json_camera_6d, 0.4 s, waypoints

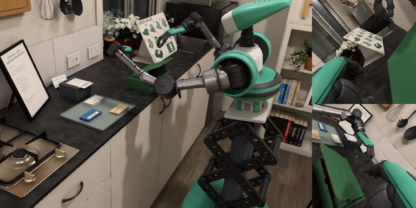R 73 -314 1760, -30 88 37, -92 -15 -37, 96, tips 15 -13 123, 21 104 125, 4 107 125, -12 107 122, -28 105 102. L -150 -231 1730, 6 58 81, -23 80 -56, 41, tips 15 -19 124, 21 -75 125, 4 -75 126, -12 -75 122, -28 -78 109. Base. Camera 1631, 6 -89 -46
{"right": {"position": [0.073, -0.314, 1.760], "rotation": [0.270, 0.450, -0.851, -0.916, -0.153, -0.371], "gripper": 0.096, "thumb": [0.015, -0.013, 0.123], "index": [0.021, 0.104, 0.125], "middle": [0.004, 0.107, 0.125], "ring": [-0.012, 0.107, 0.122], "little": [-0.028, 0.105, 0.102]}, "left": {"position": [-0.150, -0.231, 1.730], "rotation": [0.972, 0.154, -0.178, -0.228, 0.797, -0.559], "gripper": 0.041, "thumb": [0.015, -0.019, 0.124], "index": [0.021, -0.075, 0.125], "middle": [0.004, -0.075, 0.126], "ring": [-0.012, -0.075, 0.122], "little": [-0.028, -0.078, 0.109]}, "base": [0.000, 0.000, 0.000]}

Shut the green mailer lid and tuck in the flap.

{"right": {"position": [0.051, -0.289, 1.702], "rotation": [-0.033, 0.452, -0.891, -0.974, -0.213, -0.072], "gripper": 0.096, "thumb": [0.015, -0.012, 0.123], "index": [0.021, 0.106, 0.124], "middle": [0.004, 0.106, 0.125], "ring": [-0.012, 0.107, 0.122], "little": [-0.028, 0.104, 0.103]}, "left": {"position": [-0.127, -0.236, 1.796], "rotation": [0.974, 0.156, -0.166, -0.223, 0.799, -0.558], "gripper": 0.040, "thumb": [0.015, -0.019, 0.124], "index": [0.021, -0.075, 0.125], "middle": [0.004, -0.075, 0.125], "ring": [-0.012, -0.076, 0.121], "little": [-0.028, -0.078, 0.109]}, "base": [0.000, 0.000, 0.000]}
